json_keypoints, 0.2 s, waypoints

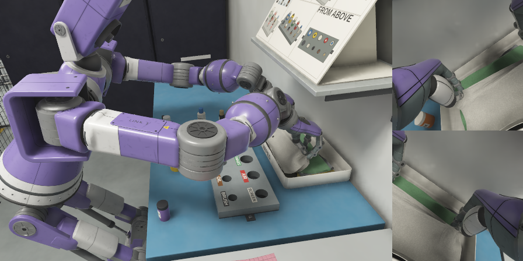R 692 -108 74, 9 0 -100, 100 -1 9, 0, tips 9 50 120, 21 46 124, 4 63 124, -13 51 122. L 694 68 74, 9 0 -100, -100 1 -9, 0, tips 18 -47 121, 23 -59 126, 4 -53 123, -12 -52 122. Base. Camera 326 -762 597, 6 85 -52, 99 -12 -8
{"right": {"points": [680.9, -108.0, 193.7, 681.9, -108.2, 73.3, 701.8, -108.4, 75.2], "thumb": [8.7, 49.6, 120.4], "index": [20.9, 45.7, 124.0], "middle": [4.3, 63.3, 124.1], "ring": [-12.8, 50.7, 121.9]}, "left": {"points": [683.9, 67.7, 193.5, 684.5, 67.8, 73.1, 704.4, 67.7, 74.9], "thumb": [18.4, -46.8, 121.2], "index": [23.0, -59.4, 125.8], "middle": [4.4, -53.4, 123.5], "ring": [-12.4, -52.4, 121.7]}, "base": [0.0, 0.0, 0.000]}

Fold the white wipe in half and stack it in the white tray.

{"right": {"points": [689.1, -108.3, 189.3, 690.9, -108.4, 68.9, 710.8, -108.7, 70.9], "thumb": [17.7, 67.4, 111.6], "index": [19.0, 30.3, 116.2], "middle": [3.8, 58.6, 122.3]}, "left": {"points": [691.4, 67.8, 188.7, 693.2, 68.0, 68.3, 713.1, 67.8, 70.2], "thumb": [18.4, -64.2, 112.5], "index": [20.4, -41.6, 118.6], "middle": [4.0, -49.3, 121.5], "ring": [-12.5, -53.2, 121.7]}, "base": [-0.1, 0.1, 0.000]}
